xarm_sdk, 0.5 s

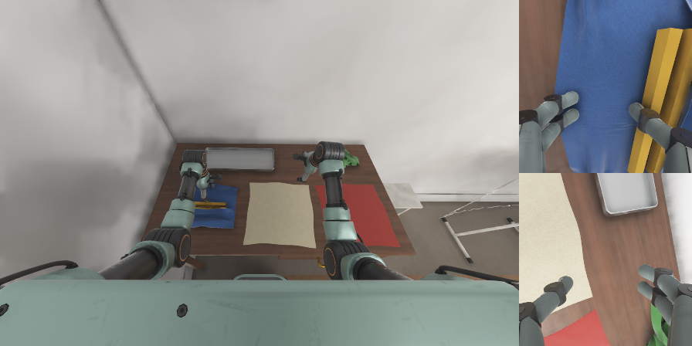R 590 -173 927, 38 15 -91, 92 -22 34, 79, tips 0 -49 146, 12 47 147, -12 47 147. L 525 258 820, -7 0 -100, -100 -1 7, 61, tips 0 38 145, 12 -40 146, -12 -40 146. Base. Head 0 55. Camera 125 23 1561, 57 -1 -82, 0 -100 1
right.set_servo_cartesian([590.3, -173.4, 927.3, 159.6, -12.8, 81.5])
right.set_gripper_position(532)
right.move_thumb(0.0, -48.6, 145.8)
right.move_index(11.5, 47.5, 146.5)
right.move_middle(-11.5, 47.4, 146.8)
left.set_servo_cartesian([524.8, 257.7, 819.7, 175.9, -0.2, -89.6])
left.set_gripper_position(410)
left.move_thumb(0.0, 37.5, 145.2)
left.move_index(11.5, -40.3, 146.5)
left.move_middle(-11.5, -40.4, 146.4)
base.move(0.0, 0.0, 0.0)
head.move(0.1, 54.9)

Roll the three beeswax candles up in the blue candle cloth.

right.set_servo_cartesian([590.6, -173.1, 927.1, 159.7, -12.8, 81.5])
right.set_gripper_position(536)
right.move_thumb(0.0, -49.0, 145.8)
right.move_index(11.5, 48.4, 146.4)
right.move_middle(-11.5, 47.6, 146.7)
left.set_servo_cartesian([518.7, 257.6, 816.8, 176.1, -0.2, -89.6])
left.set_gripper_position(519)
left.move_thumb(0.0, 47.6, 145.2)
left.move_index(11.5, -46.7, 146.5)
left.move_middle(-11.5, -46.9, 146.4)
base.move(0.1, 0.0, 0.0)
